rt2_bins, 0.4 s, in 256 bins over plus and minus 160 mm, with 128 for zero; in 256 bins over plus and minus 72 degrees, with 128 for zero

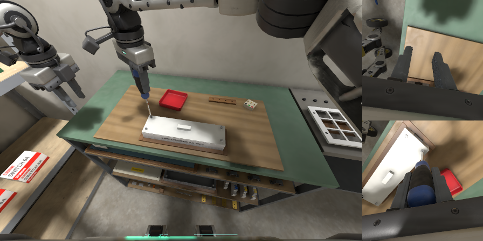R 458 118 207, 0 0 -100, 72 69 0, 29. L 440 338 169, 0 0 -100, 98 -19 0, 33. Base. Head 0 50. Camera 116 0 451, 64 0 -77, 0 -100 0

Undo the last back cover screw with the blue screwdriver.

0 127 129 128 128 128 213 255 128 128 128 128 128 128 179 128 128 128 128 128
